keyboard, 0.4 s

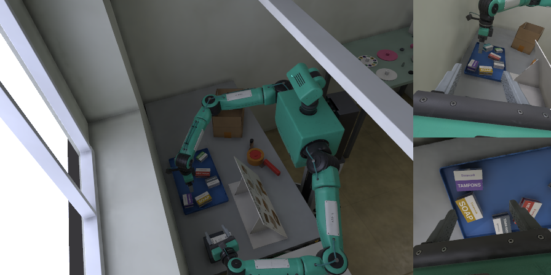R -223 1477 964, 1 100 1, -30 -1 95, 92. L -71 1305 593, -38 26 89, 92 1 39, 70. Base. Camera 1635, -6 75 66, 100 8 0

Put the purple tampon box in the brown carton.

R> a15 f52 s31 e7
